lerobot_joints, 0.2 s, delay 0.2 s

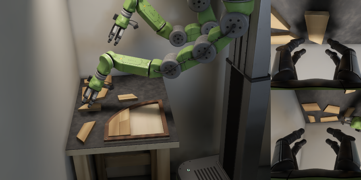R joints 18 -23 87 75 131 139 32, 523 -321 279, 51 -9 -85, 19 98 0, 60, tips 18 -38 147, 18 38 147, -18 38 147, -18 -38 147. L joints -28 42 4 52 13 -79 -50, 713 -93 55, 52 -11 -85, 20 98 0, 60, tips 18 38 146, 18 -38 146, -18 -38 147, -18 38 147. Torso joints 743. Base. Camera 715 1393 910, -15 -86 -49, -98 20 -6
{"right_j1.pos": 17.6, "right_j2.pos": -22.5, "right_j3.pos": 87.1, "right_j4.pos": 75.4, "right_j5.pos": 130.6, "right_j6.pos": 139.3, "right_j7.pos": 32.1, "right_grip.pos": 48, "right_thumb_x.pos": 18.4, "right_thumb_y.pos": -38.5, "right_thumb_z.pos": 146.7, "right_index_x.pos": 18.4, "right_index_y.pos": 37.9, "right_index_z.pos": 146.7, "right_middle_x.pos": -18.4, "right_middle_y.pos": 37.9, "right_middle_z.pos": 146.7, "right_ring_x.pos": -18.4, "right_ring_y.pos": -37.9, "right_ring_z.pos": 146.7, "left_j1.pos": -27.8, "left_j2.pos": 41.5, "left_j3.pos": 4.5, "left_j4.pos": 52.1, "left_j5.pos": 13.2, "left_j6.pos": -79.3, "left_j7.pos": -50.0, "left_grip.pos": 47, "left_thumb_x.pos": 18.4, "left_thumb_y.pos": 37.5, "left_thumb_z.pos": 146.2, "left_index_x.pos": 18.4, "left_index_y.pos": -38.2, "left_index_z.pos": 146.2, "left_middle_x.pos": -18.4, "left_middle_y.pos": -38.3, "left_middle_z.pos": 146.6, "left_ring_x.pos": -18.4, "left_ring_y.pos": 37.7, "left_ring_z.pos": 146.8, "t1.pos": 743.1, "forward.pos": 0.0, "left.pos": 0.0, "turn_left.pos": 0.0}

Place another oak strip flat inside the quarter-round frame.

{"right_j1.pos": 17.7, "right_j2.pos": -22.6, "right_j3.pos": 87.1, "right_j4.pos": 75.5, "right_j5.pos": 130.6, "right_j6.pos": 139.3, "right_j7.pos": 32.1, "right_grip.pos": 48, "right_thumb_x.pos": 18.4, "right_thumb_y.pos": -38.4, "right_thumb_z.pos": 146.7, "right_index_x.pos": 18.4, "right_index_y.pos": 37.8, "right_index_z.pos": 146.8, "right_middle_x.pos": -18.4, "right_middle_y.pos": 37.8, "right_middle_z.pos": 146.8, "right_ring_x.pos": -18.4, "right_ring_y.pos": -37.8, "right_ring_z.pos": 146.8, "left_j1.pos": -27.5, "left_j2.pos": 42.5, "left_j3.pos": 1.8, "left_j4.pos": 48.6, "left_j5.pos": 11.2, "left_j6.pos": -72.7, "left_j7.pos": -52.1, "left_grip.pos": 25, "left_thumb_x.pos": 18.4, "left_thumb_y.pos": 24.3, "left_thumb_z.pos": 146.3, "left_index_x.pos": 18.4, "left_index_y.pos": -24.9, "left_index_z.pos": 146.2, "left_middle_x.pos": -18.4, "left_middle_y.pos": -25.0, "left_middle_z.pos": 146.6, "left_ring_x.pos": -18.4, "left_ring_y.pos": 24.4, "left_ring_z.pos": 146.8, "t1.pos": 743.1, "forward.pos": 0.1, "left.pos": 0.0, "turn_left.pos": 0.0}
